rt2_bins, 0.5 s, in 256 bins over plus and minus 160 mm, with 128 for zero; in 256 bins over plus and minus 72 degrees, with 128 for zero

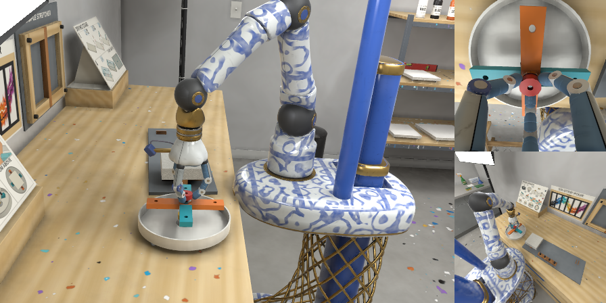R 367 255 958, 0 0 -100, -43 -90 0, 25, tips 0 -21 146, 19 10 146, -17 10 145. Base. Camera 357 1231 1475, -8 -92 -38, -100 5 8

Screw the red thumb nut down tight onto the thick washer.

0 129 128 128 128 128 144 188 128 117 131 140 135 132 115 136 132 128 128 128
